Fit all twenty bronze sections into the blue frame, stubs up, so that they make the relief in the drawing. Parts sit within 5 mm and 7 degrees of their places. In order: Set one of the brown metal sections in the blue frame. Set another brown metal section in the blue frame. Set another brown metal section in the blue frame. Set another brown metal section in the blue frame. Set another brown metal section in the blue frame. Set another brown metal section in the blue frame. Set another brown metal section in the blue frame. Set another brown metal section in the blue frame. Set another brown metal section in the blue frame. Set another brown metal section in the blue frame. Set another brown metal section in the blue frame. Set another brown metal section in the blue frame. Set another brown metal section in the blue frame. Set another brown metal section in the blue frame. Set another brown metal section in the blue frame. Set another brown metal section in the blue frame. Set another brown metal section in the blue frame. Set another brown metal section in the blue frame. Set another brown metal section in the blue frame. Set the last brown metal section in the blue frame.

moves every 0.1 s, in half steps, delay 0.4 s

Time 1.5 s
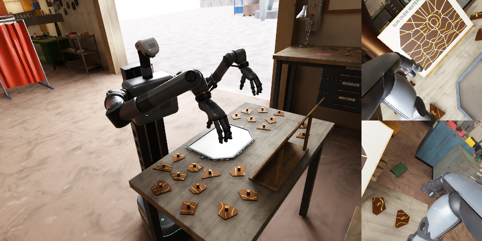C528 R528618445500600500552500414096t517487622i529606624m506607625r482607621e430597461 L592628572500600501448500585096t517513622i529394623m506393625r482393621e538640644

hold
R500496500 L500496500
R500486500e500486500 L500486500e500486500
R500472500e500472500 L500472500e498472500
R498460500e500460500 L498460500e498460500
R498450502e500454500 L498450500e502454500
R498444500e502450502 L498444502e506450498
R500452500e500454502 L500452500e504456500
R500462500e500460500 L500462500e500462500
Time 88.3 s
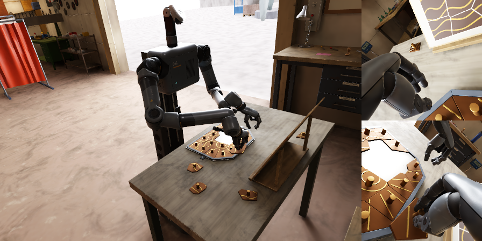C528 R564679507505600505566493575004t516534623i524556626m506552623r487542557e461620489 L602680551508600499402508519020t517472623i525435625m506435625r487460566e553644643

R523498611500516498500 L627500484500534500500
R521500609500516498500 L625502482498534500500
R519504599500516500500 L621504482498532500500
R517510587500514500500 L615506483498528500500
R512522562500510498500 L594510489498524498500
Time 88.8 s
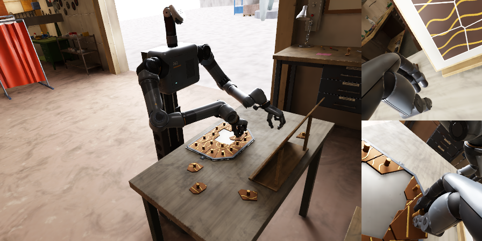C528 R570679537505600504577494563004t516534623i524556626m506552623r487542557e465629498 L636680546506600498412507548020t517472623i525435625m506435625r487460566e573634639

R507532540500506498500 L568514492500518498500
R503528520 L540512495500510498500
R500520508 L518510497
R498510500 L506506500500502498500
R498502500
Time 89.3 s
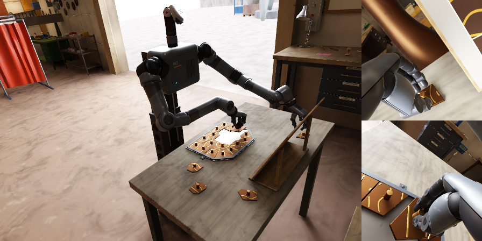C528 R575683560506600503584493553004t516534623i524556626m506552623r487542557e470637511 L665682542504600495428506569020t517471623i525435625m506435625r487460566e587623626

hold
Rt504517494i499486495m500497499r500501500
L500502500
R500500500502502502500 L498516500
R502502500 L498528500t500498500i500503500m500503500
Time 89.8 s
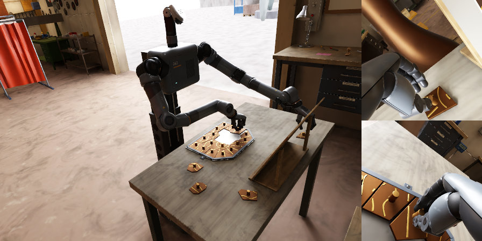C528 R575687561506600503585493553004t516534623i524556626m506552623r487542557e470638513 L669684541505600495431507572020t517471623i525435625m506435625r487460566e588622624

R502504502502500500500 L498530500t500495500i500505500m500505500
R500506502 L500522500m500505500
R500508502 L500514500t500496500i500505500m500505500
R502506502 L498510500t500501500i500505500m500505500
R504502502t503517494i499485494 Li500505500m500505500
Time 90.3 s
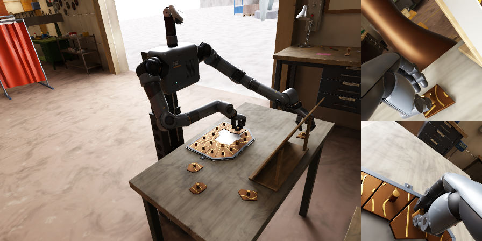C528 R576688561505600504585493552004t517534623i524556626m506552624r486543557e471638513 L669688541505600495431507572018t517470623i525436625m506436625r487460566e587623622

R508502504 Li499506500m500505500
R508500504 Lt500496499i500502499m500502499
R506500504t502513496i499489496m500498499 Lt501488497i500504498m500504497r500500498
Rt501505499i500496499m500499500 Lt502481494i500506496m500506496r500500497
Rt500501500i500501500m500501500 Lt502482494i499508496
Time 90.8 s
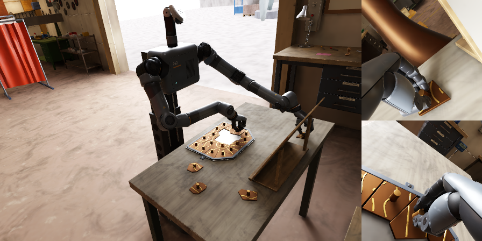C528 R576690562506600505585493552003t517534623i524556626m506552624r486543557e472638514 L669691541505600495431507572009t517469624i524443625m506444625r487460566e587623621

Rt501500500i500502500m500502500 Li499509496m500507496r500500497
R500498502t500499499i500503500m500503500 L502496500r500500497
Rt500499499i500503500m500503500 L500484500
R500498500t500496499i501506499m500508500r500499502 L494468502m500507497r500500497
R498490500t500494500i501508499m500510501r500499505 L480452507
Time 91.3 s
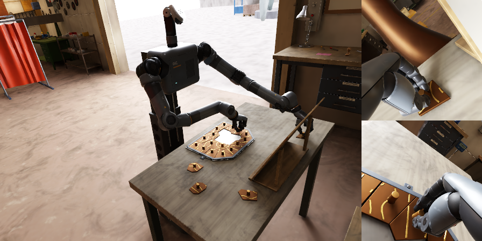C528 R578690562506600505585493552006t516531624i524556626m506552624r486543557e473638514 L669692541505600495431507572004t517465623i524444624m506445624r487460564e587623621

R498478500r500499505 L466446513
R494466496500502500500t500499501i500503500r500499505 L443456518r500499498
R490460490500506500500t500502500m500502500r500499505 L423470524500502502500
R475466473500514500500t500504500r500499504 L407486527e472514577
R459478455500524500500r500499503 L399494525500502502500r500499499e466514571
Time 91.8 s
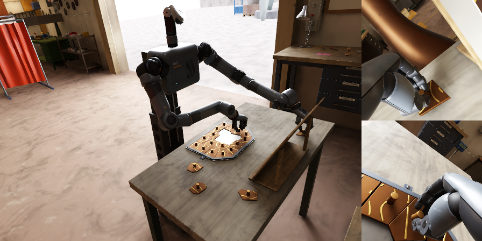C528 R578688563506600505585493552021t516526623i525564625m506562624r487542560e473638514 L666684542505600495431507572004t517465623i524444624m506445624r487460559e586623629

R442490430500538500500 L397498523e460516563
R431498412500548502500 L401496519500502500500e460514553
R431500400500552502500 L401500517500502502500
R435502396498554500500 L404500513500502502500
R443502392498556500500 L406500509500502502500
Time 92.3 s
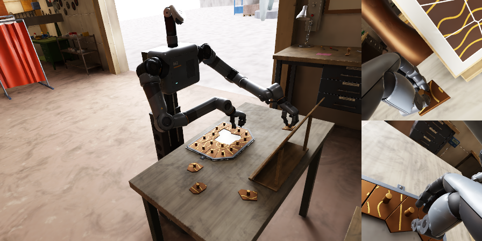C528 R571680555507600504592492540021t516528623i525566625m506565625r487540566e460640512 L643679549505600495432507573004t517465623i524444624m506445624r487458557e578628648

R449502390500558502500 L408500507
R457502387500558502500 L408500503500502502500
R465502385498556502500 L410500499
R473502383498556502500 L412498495500502500500
R481502383498556500500 L414498493
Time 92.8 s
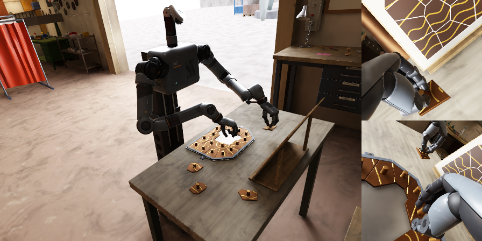C528 R554680527507600501599493490020t516528623i525566625m506565625r487540567e436642517 L617678552505600495433507574004t517465623i524444624m506445624r487458557e566632658

R490502380498558500500 L414498491500502500500
R496502376498558502500 L414498487500504502500
R506502374498558502500e560504488 L416500484e474516491
R516502376500556500500e573500478 L421500480e474516485
R524500373500556500500e587494473 L421498476500502500500
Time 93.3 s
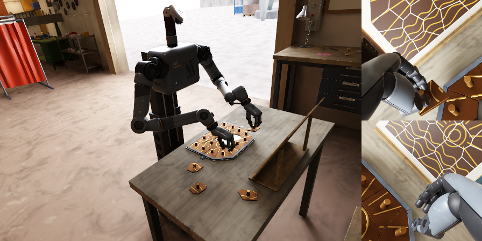C528 R546680495506600497581493441020t516528623i525566625m506565625r487540567e435644522 L593678551505600495434508575004t517465623i524444624m506445624r487458557e555637660

R530500373498556502500e599484467 L423500476
R536504375498556502500e611470461 L429506476
R539508385498550500500 L441514476500502500500
R539512405498542500500 L457524481
R532514429498532500500 L472532487500502502500
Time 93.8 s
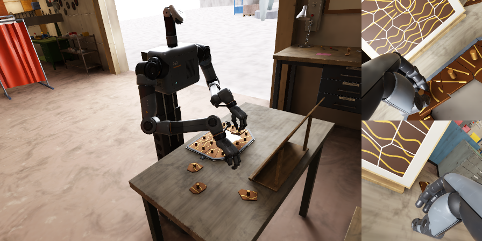C528 R549680460503600495539494408020t516528623i525566625m506565625r487540567e456642516 L570679546505600494435507576004t517465623i524444624m506445624r487458557e547642656

R521512457498518500500 L484532494
R511510480498508500500 L494524500
L496512502
hold
L500498500
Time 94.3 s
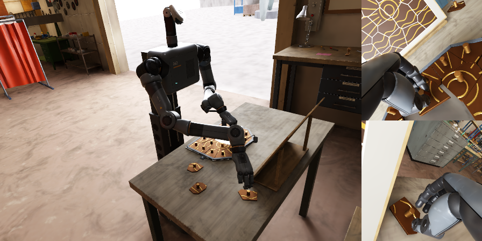C528 R558683434500600493501493400020t516528623i525566625m506565625r487540567e480631508 L558685540504600495436507577004t517465623i524444624m506445624r487458557e542645652

hold
hold
R500500500
R500508500 L498500500502502498500
R500522500 L498502500504506496500
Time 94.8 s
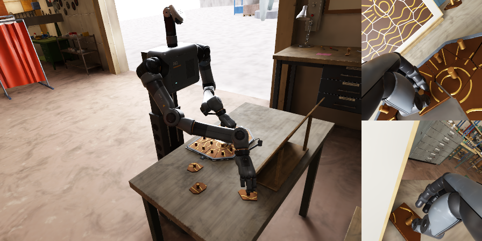C528 R558684433500600493499493400020t516528623i525566625m506565625r487540567e482631508 L557688540504600495436507577004t517465623i524444624m506445624r487458557e541645652

R502530500t500504500i499494500m500495500 L500504500504506496500
R502528500 L500508500
R502520500t500504500i499493500m500495500 L500508500
R500512502t500499500i499493500m500495500 L498508500
R498506500i499493500m500495500 L498506496
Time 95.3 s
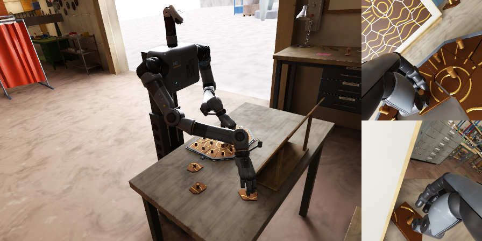C528 R558687433500600493498493400020t516529623i525565625m506565625r487540567e483630509 L557688540506600496439506579004t517465623i524444624m506445624r487458557e542645651

R498504500i499493499m500495500 L500502492
Ri500497499m500494500 L500500492t501492498i500505499m500504499
Rt501503500i500497499m500499500 Lt499500500i500501500m500501500
Rt501510498i500495498m500498498r500500498 L500498500t500501500i500499500m500499500
Rt502514496i499493497m500496496r500500497 Lt500501500i500498500m500498500
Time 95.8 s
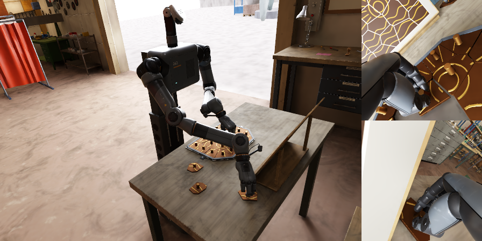C528 R559691433500600493499493400009t516530624i524555626m506557625r487540567e484630509 L557690540506600497439506579004t517465623i524444624m506445624r487458557e542645650

Rt501513496i499493497m500495497r500500497 Lt500501500i500498500m500497500
Rt501513496i499492498m500494497r500500497 Lt500502500i500497500m500497500
R498490500r500500497 L498494502t500505500i501494500m500492500r500501504
R498478502m500493497r500500497 L500482502r500502506
R496460510500492500500r500500497 L500470502t500502500r500502506
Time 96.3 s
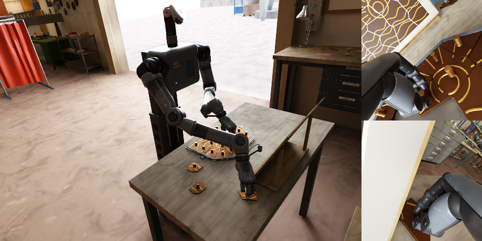C528 R559692433500600493499493400005t517532623i524552624m506555624r487540564e484630509 L557690539506600497439506579009t517468623i524442624m506443624r487458557e542645650

R491446524500478500500 L502460504i500498500r500501505e512498498
R483446542500462500500t502513496r500501497 L508460508r500500504
R474460561500444500500t502515495m500492496e402536507 L518470517500502500500
R468476579500428500500t502517495i499492497m500491496e384530507 L529484525500504500500
R465490591502416500500t502518494i499491496r500501499e378520506 L539494533500506500500
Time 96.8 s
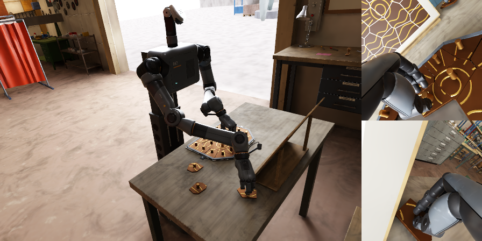C528 R558686434500600493503493400004t516532623i524551625m506555624r487540560e477633509 L557686539506600497439506579020t516472623i525436624m506435624r487460563e543645650

R469498593502412500500e386502497 L547498539500506500500
R473498593502412500500r500502499e396484483 L551500542500506500500
R475498593502410498500e409468471 L551502542500506500500
R477500591502410498500e423454460 L551500542498506502500
R479500589502410500500m500490495 L553494542498506500500
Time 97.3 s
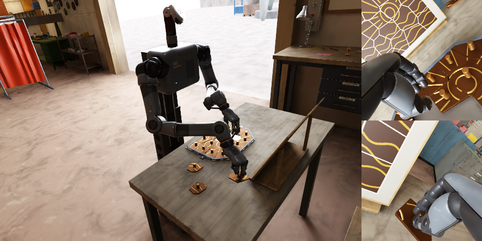C528 R550679454504600494561493421003t516533623i524550625m506555625r487542557e448640511 L565680546506600497442506581021t516472623i525435624m506435625r487460566e549640658

R481498589502410500500 L553486544500506500500
R485498588502412500500 L553480544500506500500
R489498586502412500500 L553478542500506500500
R493498586502410500500 L553478544500506502500
R496496584502410500500 L551476544500506502500
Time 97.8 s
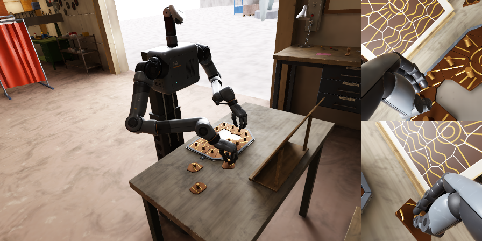C528 R544679479507600498600493493003t516533623i524550624m506555625r486543556e430627500 L579679557505600495447507584021t516472623i525435624m506435625r487460566e556629671

R498496582504412500500 L551476544500504500500
R502498582502412500500 L551476544500504500500
R506498582502412500500 L551474544500506500500
R508496578502412502500 L551476542500506500500
R512496580500410502500 L553476542500506500500
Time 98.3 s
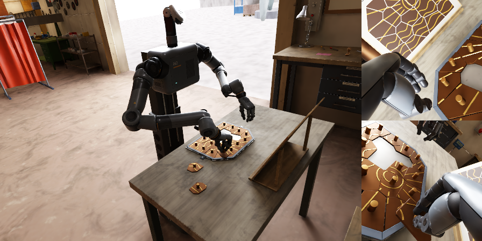C528 R542679503505600504572494569003t516533623i524550624m506555625r486543556e438619490 L593672569504600495452507587021t516472623i525435624m506435625r487460566e562613681

R514498578500412500500 L551478542500506500500
R516498578500414500500 L543480535500504500500
R518496579500414500500t503517494i499493497m500489494 L531484529500504500500
R520500573500416502500 L521488519
R520508565498424502500 L512494510
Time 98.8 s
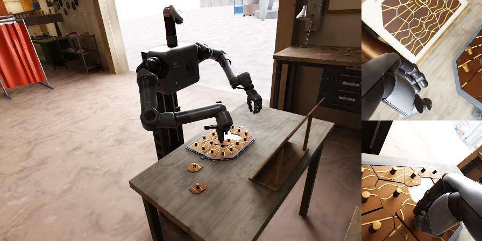C528 R543679525500600507496493600003t516533623i524550624m506555625r486543556e464620490 L607665580503600494457507590021t516472623i525435624m506435625r487460566e568592687

R517516551498440500500 L506498504
R511526536500458498500e553494538
R505530520500476498500e533490521 L498498500
R502526508500490500500e520490511
R500516502e508492502
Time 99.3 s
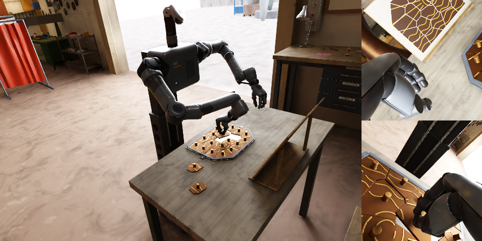C528 R548680545495600505427493568003t516533623i524550624m506555625r486543556e491618502 L614662586503600494459507591021t516472623i525435624m506435625r487460566e570582687

hold
hold
hold
R498500496500502502500
R496500494500502504500e508488496
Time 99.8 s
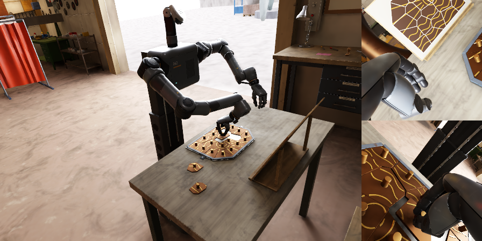C528 R549687549494600504418493556003t516533623i524550624m506555625r486543556e497616505 L614662586503600494459507591021t516472623i525435624m506435625r487460566e569582687

R498500496500502504500e510484496
R500502498e508488496
R500504500e506494498
R498504500
R498504500
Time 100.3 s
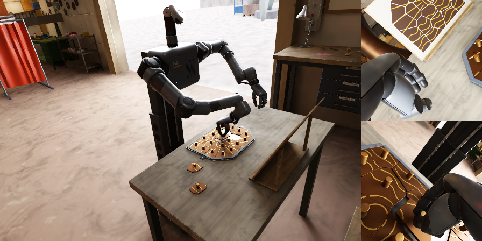C528 R549687548492600504419491557003t516533623i524550624m506555625r486543556e498615505 L614662586503600494459507591021t516472623i525435624m506435625r487460566e569582687

R498506500
R498506500
R496504498
R494502496
R492500494
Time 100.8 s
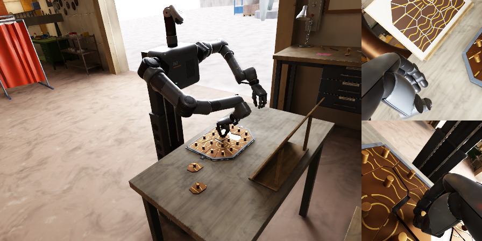C528 R548689548492600504419491557003t516533623i524550624m506555625r486543556e498614505 L614662586503600494459507591021t516472623i525435624m506435625r487460566e569582687

R490498494
R492500496t502513496i500495498m500491495
Rt501504499i500498500m500497499
R500498500t500499500i500501500m500501500
Rt500499500i500501500m500501500
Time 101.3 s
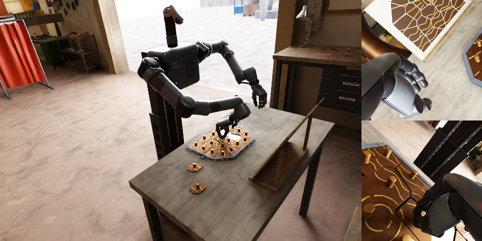C528 R547690547492600504419491557003t516533623i524550624m506555625r486543556e497615504 L614662586503600494459507591021t516472623i525435624m506435625r487460566e569582687

Rt500499500i500504501m500502500
Rt500498500i500503500m500502500
R500498500t500495499i501507499m500507499r500499502
R500488500t500494500i501515501m500508499r500498505
R498478500t501497500i501511500m500505499r500497506
R496466496500504500500t501500501m500502500r500498506
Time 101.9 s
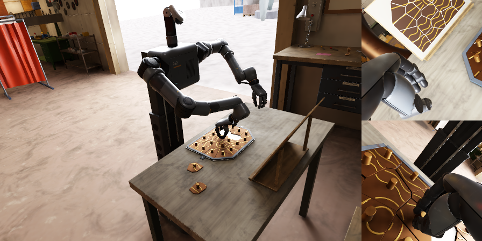C528 R546690546492600504419491557008t516531623i524553625m506558625r486543556e497615503 L614662586503600494459507591021t516472623i525435624m506435625r487460566e569582687

R490460488500510500500t500503500r500499505
R477468471500524500500t500503500r500500504
R463480451500540500500
R444490426500560500500
R429498408500578500500e350486430
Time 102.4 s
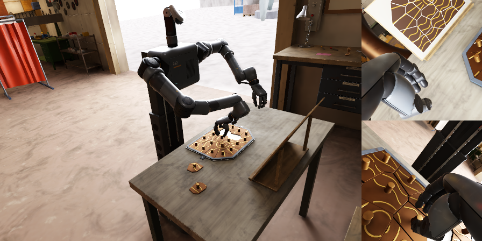C528 R546684546492600504420491559022t517526623i525565625m506565624r487540563e494613499 L614662586503600494459507591021t516472623i525435624m506435625r487460566e569582687

R419502398502588500500e330476443
R417500393502590498500e325466465
R417500391500592500500e328454487
R419502394500592500500e342444505
R421506398500588500500e365434516
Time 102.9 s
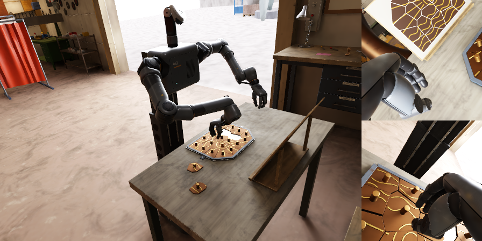C528 R532680528496600507461492592020t517529623i525565624m506565624r487540566e461610482 L614662586503600494459507591021t516472623i525435624m506435625r487460566e570582687

R425508402498582500500
R438512420498568500500
R456518443500550500500
R475516465500530500500
R489512482498514500500
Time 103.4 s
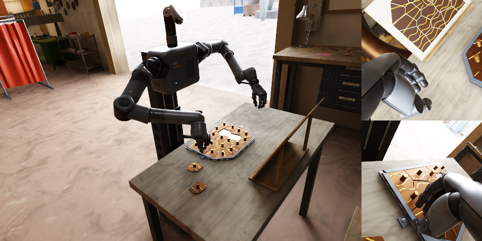C528 R510680499503600507545492589020t517529623i525565624m506565624r487540566e421594483 L614662586503600494459507591021t516472623i525435624m506435625r487460566e570582687

hold
R498502500
hold
hold
R500516500
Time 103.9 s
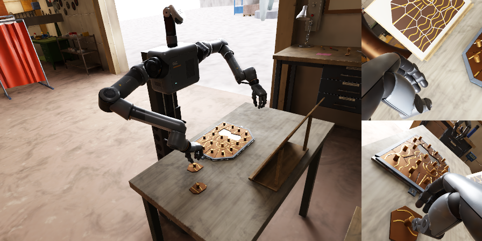C528 R502684487505600505572493569020t517529623i525565624m506565624r487540566e414589486 L614662586503600494459507591021t516472623i525435624m506435625r487460566e570582687

R500530500t500502500i500498500m500498500
R500532500t500504500i500496500m500496500
R500524500i500496500m500496500
R500516502t500503500i500495500m500496500
R500510500t500499500i500495500m500496500
R500506500i500495500m500495500
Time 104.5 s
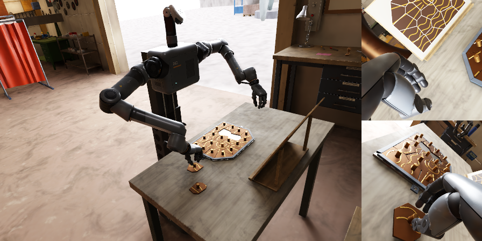C528 R502688487505600505572493570018t517530623i525564625m506564624r487540566e415593487 L614662586503600494459507591021t516472623i525435624m506435625r487460566e570582687

Ri500495500m500495500
Ri500500499m500495500
Ri500501499m500495500
Rt500504499i500497499m500500499
Rt501508498i499494499m500499498r500500498
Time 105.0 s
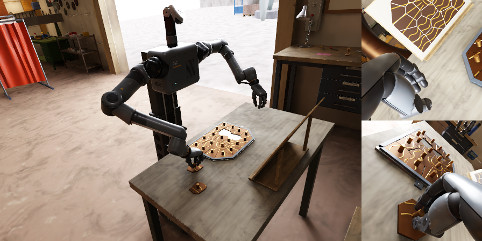C528 R502692487505600505572493569010t517531623i524557625m506557624r487540566e415595487 L614662586503600494459507591021t516472623i525435624m506435625r487460566e570582687

Rt501508498r500500497
R500496500t501509498i499493498m500497499
R502484502t501510498i499493498m500497499r500500497
R504470506502498500500t501511497i499492497m500496498r500500497
R513454518500490500500t502513496i499491497m500496498r500500497
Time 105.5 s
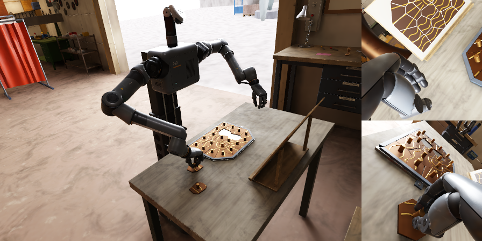C528 R502692487505600504572493569006t517532623i524556625m506554623r487540565e415595487 L614662586503600494459507591021t516472623i525435624m506435625r487460566e570582687

R525442535500478500500t502514495i499490496m500495497r500500497
R542452559500464500500t502516495i499489496e531502483
R558468582500454500500r500501497e555526478
R571484598500446500500
R575494604500440500500
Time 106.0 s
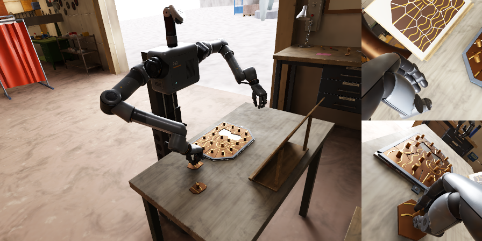C528 R504684490505600505568493573005t517533623i524556625m506553623r487540561e415591486 L614662586503600494459507591021t516472623i525435624m506435625r487460566e570582687

R579498610500436500500r500501499
R579496610500436500500
R577496610500438500500e644544510
R577496610500438500500e651532525
R577496610500438500500e655524543
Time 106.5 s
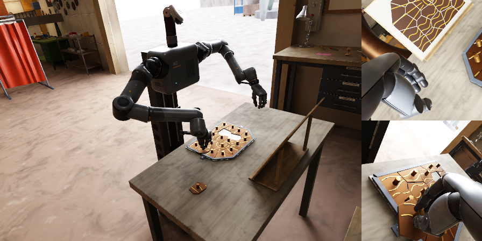C528 R521679515502600507525493597004t516534623i524556625m506553623r487541557e439605481 L614662586503600494459507591021t516472623i525435624m506435625r487460566e570582687

R575498610500440498500e652516561
R569504600500444498500i499488495m500496499r500501500e636508572
R559510590500450498500e620504582
R544520565500464498500e584502573
R527528543500478498500e552504556
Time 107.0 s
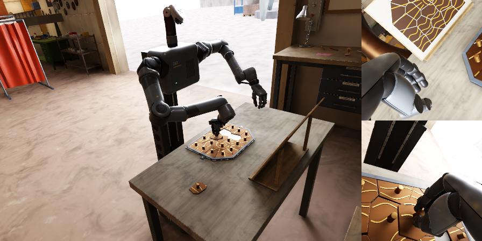C528 R542679545497600507466493594004t516534623i524556625m506553623r487542557e480614491 L614662586503600494459507591021t516472623i525435624m506435625r487460566e570582687

R513528520500490498500
R504522506500496498500
hold
R500502500
hold
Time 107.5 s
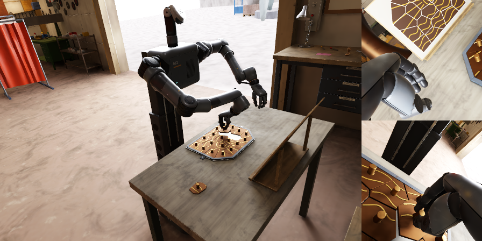C528 R555685563495600505435493576004t516534623i524556625m506553624r486543557e501615508 L614662586503600494459507591021t516472623i525435624m506435625r487460566e570582687

hold
R500498500502510502500
R500498498502518502500
R500500498502514500500
hold
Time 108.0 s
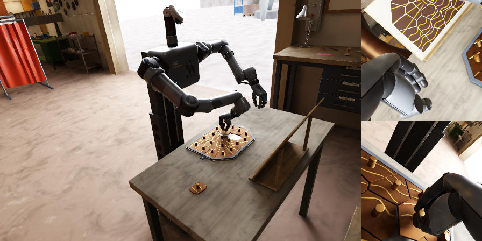C528 R555687564496600505435493575004t516534623i524556625m506553624r486543557e501616509 L614662586503600494459507591021t516472623i525435624m506435625r487460566e570582687

R500502502
R500506502t504515495m500497499
R500508500
R500506500
R498504500
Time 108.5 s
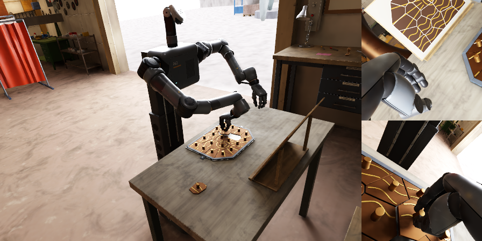C528 R555687563495600507442492581004t516534623i524556625m506553624r486543557e499617508 L614662586503600494459507591021t516472623i525435624m506435625r487460566e570582687

R498502500
hold
R500500502
hold
hold
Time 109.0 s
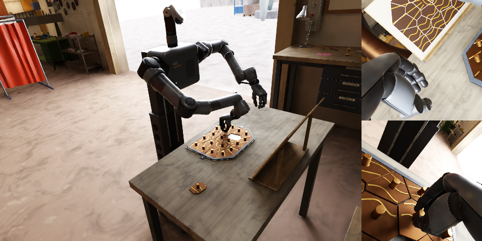C528 R555689564495600507442492581004t517533623i524556625m506553624r486543557e499617508 L614662586503600494459507591021t516472623i525435624m506435625r487460566e570582687

R498498500
hold
R500500500t502512496i499490496m500499499
R500498500t501504499i500497499m500499500
Rt500499500i500501500m500501500
Rt500499500i500501500m500501500
Rt500498500i500501500m500502500
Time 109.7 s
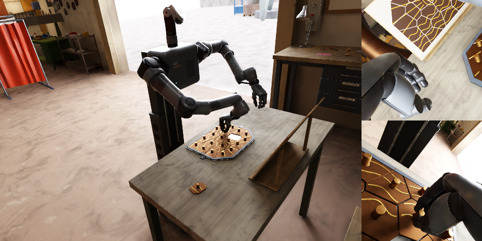C528 R555690564495600507442492581005t517533623i524556625m506553624r486543557e499618509 L614662586503600494459507591021t516472623i525435624m506435625r487460566e570582687

Rt500498500i500502500m500503500
R498496500t500494500i501507499m500508500r500499501
R500488500t500495500i501508499m500510500r500499505
R500478498t500498500i501505499r500497507
R498468496t500502500i500502500r500498507
R494462490r500499505
R485470468
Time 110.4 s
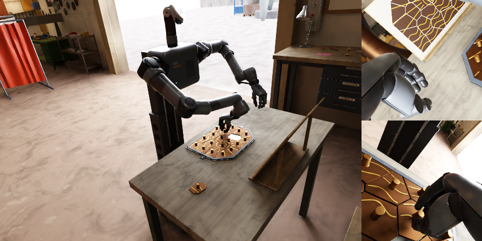C528 R555688564495600507442492581019t517527623i525564624m506561624r487542558e499617508 L614662586503600494459507591021t516472623i525435624m506435625r487460566e570582687

R476480447500502502500
R464490423r500500501e456486449
R455498403500502500500e442482442
R449500388500504500500
R447500386
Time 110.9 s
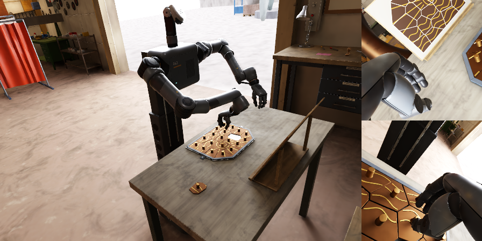C528 R552680557495600507442492581020t517529623i525566624m506565624r487540566e494615501 L614662586503600494459507591021t516472623i525435624m506435625r487460566e570582687

R447500384500502500500
R449502386500504500500
R449502384e443474468
R449500386498502502500e451472473
R449500384498504502500e453474479
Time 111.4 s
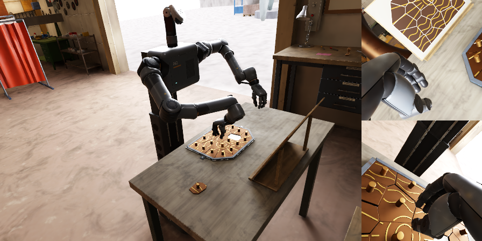C528 R539680528496600507444492583020t517529623i525566624m506565624r487540567e476610487 L614662586503600494459507591021t516472623i525435624m506435625r487460566e570582687

R447500384e454478485
R447502386500504500500e464478487
R447500384
R449500386498502500500
R449502386498504500500
